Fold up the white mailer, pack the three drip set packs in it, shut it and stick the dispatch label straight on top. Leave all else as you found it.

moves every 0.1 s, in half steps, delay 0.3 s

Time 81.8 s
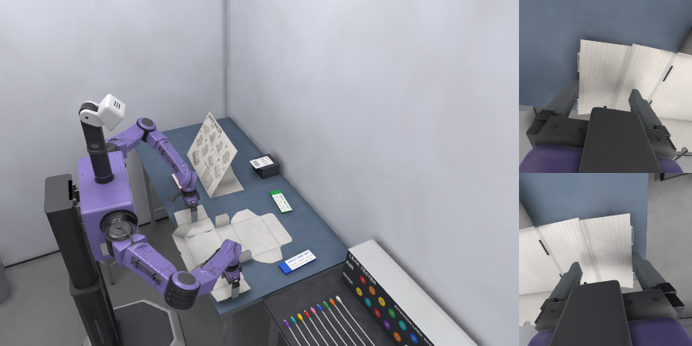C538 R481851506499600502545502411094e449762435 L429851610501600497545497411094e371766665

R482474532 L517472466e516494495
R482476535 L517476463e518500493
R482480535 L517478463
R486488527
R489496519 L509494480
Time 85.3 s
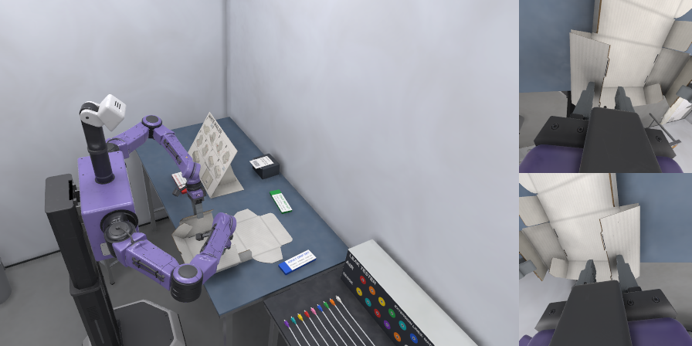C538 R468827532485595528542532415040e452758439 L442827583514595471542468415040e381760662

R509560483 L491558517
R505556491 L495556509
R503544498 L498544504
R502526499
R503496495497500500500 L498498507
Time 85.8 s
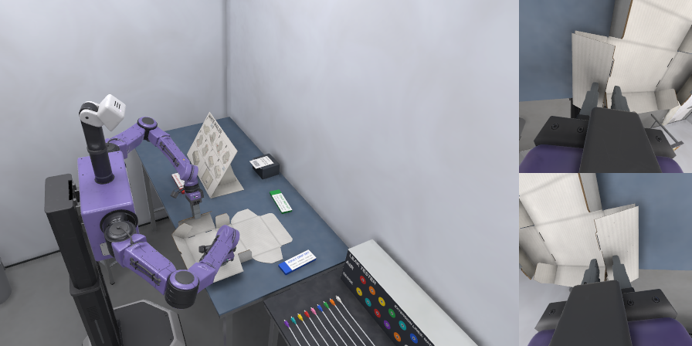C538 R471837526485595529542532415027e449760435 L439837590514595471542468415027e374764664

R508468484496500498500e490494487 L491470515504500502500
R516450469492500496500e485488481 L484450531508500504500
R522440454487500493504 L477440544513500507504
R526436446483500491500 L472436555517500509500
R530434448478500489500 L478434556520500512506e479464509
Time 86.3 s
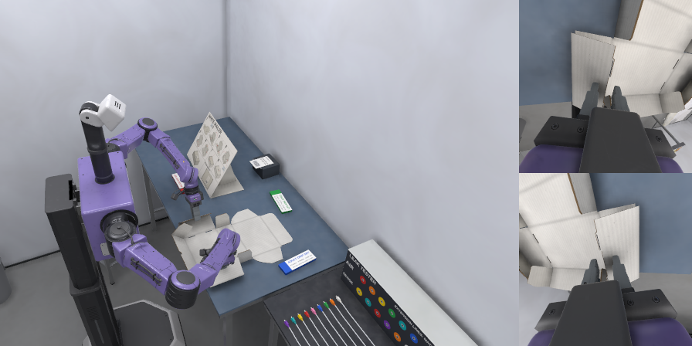C538 R471838524486595528542531415027e449761435 L438839591514595472542468415027e373765664

R536440487473500496500 L516438536519500521500
R542450533468498502503 L562448514518502529500
R550468575466498509500e588470629 L606468495514502537500
R558486595464498513500e592474660 L629490489512504541503
R562514597468498515500e578490665 L630522493504504540500
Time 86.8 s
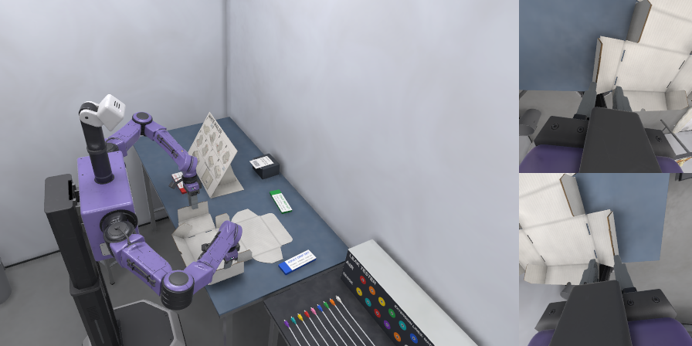C538 R476827517490598516543519412034e447757432 L435827600507598482544481412033e369759666

R560538591472498517503e561508663 L623548497499504537500
R558560579478498517500e545532656 L613570504495502535500
R557576572482498519500 L606580508494502531500
R560588565482498519500 L577566507495500522500
R559588558484498518500 L547542504497500512503
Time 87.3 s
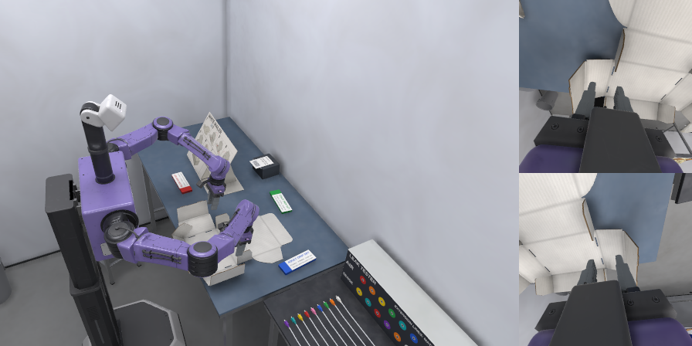C538 R487827533481598495544504410037e462753458 L458828599481597487545497411036e396756652

R542568543
R521540527495498507500
hold
R503506500500500500500
R503504498
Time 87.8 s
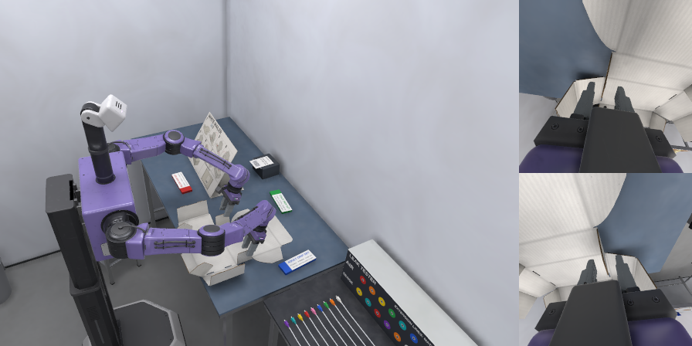C538 R498841544470594484544499410037e466763487 L470838600469594485545500410039e410764636

hold
hold
hold
hold
L500500500
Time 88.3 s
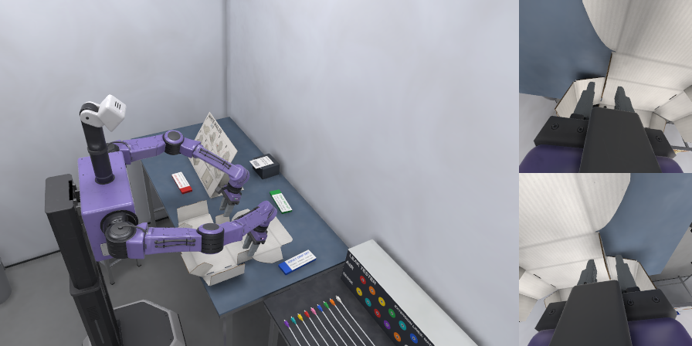C538 R498842545469594484545499411037e465765491 L469838600469594485545500411039e410764636

hold
hold
hold
R496510498498500504500 L496512498497500505500
R491522495495500509500 L492522496495500509500
R488534494493500513500 L489534493493500513500
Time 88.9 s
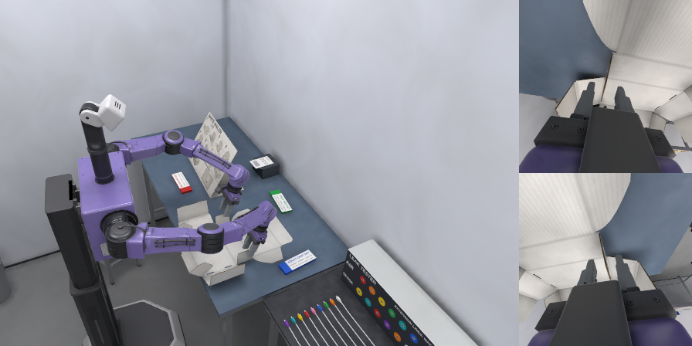C538 R498842545469594484545499411037e465765491 L469838600469594485545500411039e410764636

R487538493492500516500 L487538493491500515500
R487538493492500516500 L487538493491500515500e511536476
R487538493492500516497 L485538491491500515497e510536474
R488530497 L490528490e507530479
R488522502497500505497 L493522488498500507500
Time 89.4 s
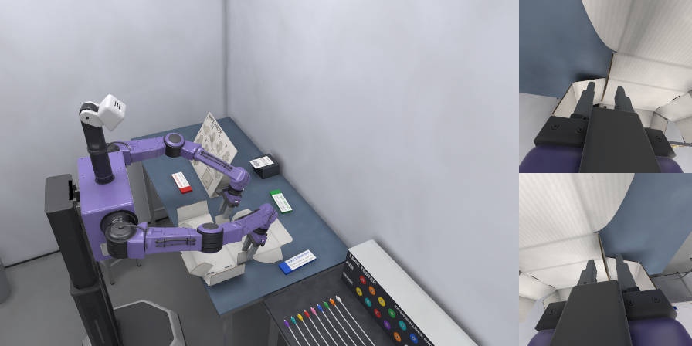C538 R497846544464592481545499410037e464768495 L468841599464592482545500411039e411767633

L498512491500500503497
R495506504500500500497
L500500497500500500497
R498500501500500500497
L500500500500500500497
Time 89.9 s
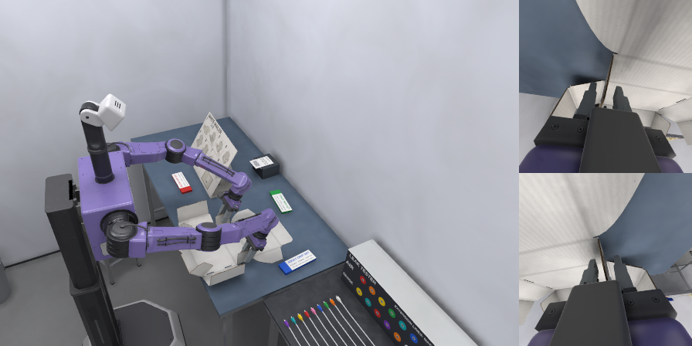C538 R495852544458588478545499411031e462773500 L466847598458588479545500411033e412772630

R500498500500500500497
L500500500500500500497
R500500500500500500497
L500500500500500500497
R500500500500500500497
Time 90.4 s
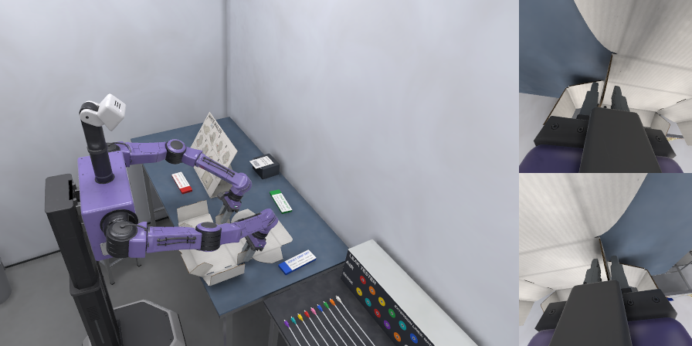C538 R494852544458588478545499411022e462773501 L466847597458588479545500411027e412772629

L500500500500500500497
R500500500500500500497
L500500500500500500497
R500500500500500500497
L500500500500500500497
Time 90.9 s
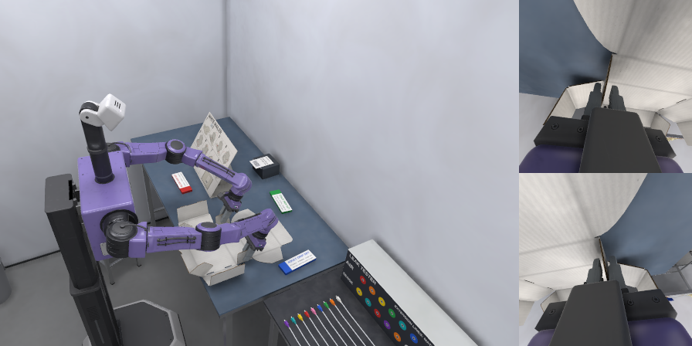C538 R494852544458588478545499411016e462773501 L466847597458588479545500411018e412772629

R499500498500500500497
L500500500500500500497
hold
L500498500500500500497
R500500500500500500497
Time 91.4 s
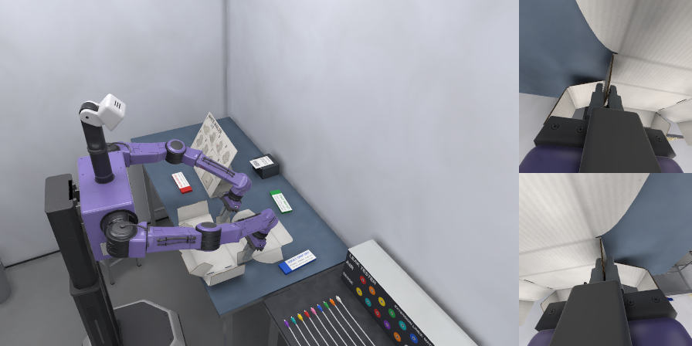C538 R495852544458588478545499411007e462773501 L466847597458588479545500411012e412772629

hold
R500498500500500497500 L498500501502500499500
R497496500506500488500e514486453 L494498499506500488500
R495492497513500474500 L489496496514500476500
R489490493520500458500 L481492492522500460500
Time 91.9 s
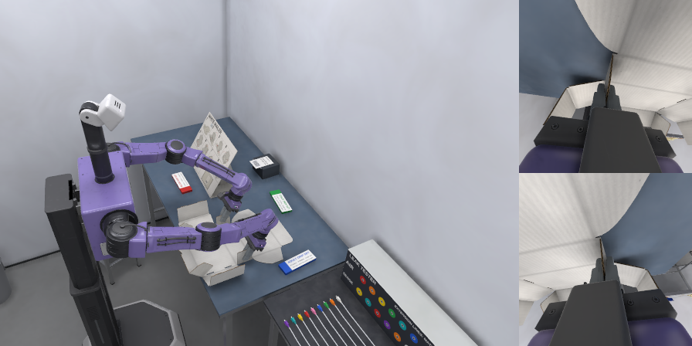C538 R494852544458588479545500411007e462773500 L466847597458588479544500410006e412772629

R485486491526500446500 L476490489529500446500e446454586
R481486489531500439500e508444353 L469492487531500439500
R478486489533500435500e497456362 L468492485533500435500
R477488487534500434500e486472368 L466496483532500434500
R477492487534500434500 L466500483533500433500
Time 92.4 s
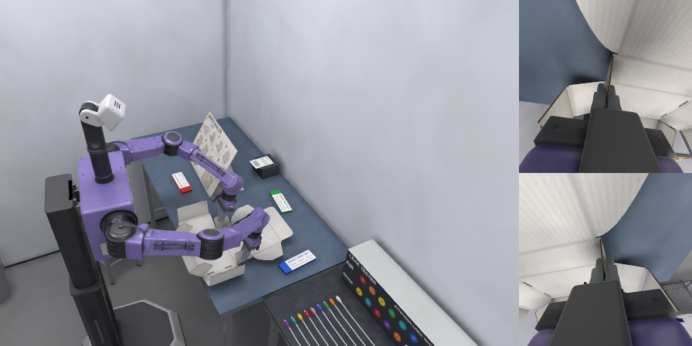C538 R493850543477596487545499411007e465767486 L464846596476597489544501410007e408767638

R476494486536500433500 L466504483533500433500
R474498487534500434500 L466508483533500435500
R472504487531500442500 L465514482529500444500
R468508485525500454500 L464520480522500454500e507514492
R465516485514500476500 L464526480515500470500
